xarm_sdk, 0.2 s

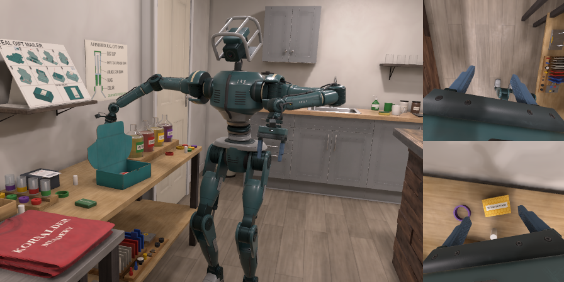R 174 -782 103, 13 -21 -97, -84 -53 0, 100. L 437 329 222, 21 0 -98, -1 -100 0, 76. Base. Camera 1818 753 574, -88 -44 -20, -45 89 4
right.set_servo_cartesian([173.9, -781.8, 102.5, 179.8, -14.3, -57.6])
right.set_gripper_position(771)
left.set_servo_cartesian([437.1, 328.7, 221.5, -179.8, -12.3, -0.9])
left.set_gripper_position(591)
base.move(0.0, 0.0, 0.0)

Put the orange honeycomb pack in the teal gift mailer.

right.set_servo_cartesian([170.0, -787.6, 68.0, 179.5, -14.7, -57.5])
left.set_servo_cartesian([437.0, 328.8, 221.1, -179.7, -12.3, -0.9])
base.move(0.1, 0.2, 0.0)
